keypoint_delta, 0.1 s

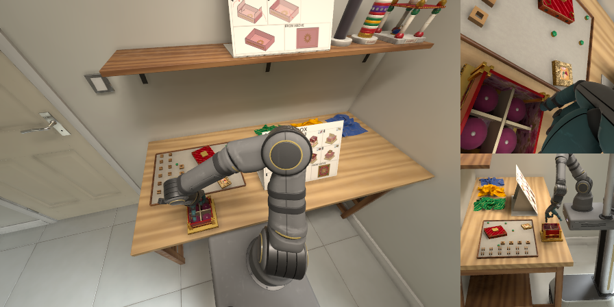R -119 604 245, 9 93 -34, 27 31 91, 61, tips 13 -11 103, 13 89 104, 6 36 62. Base. Camera 715, 0 75 67, 100 0 0

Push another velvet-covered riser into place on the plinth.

R492503489554495502515498517t500500500i500499500m500500499 B500500500
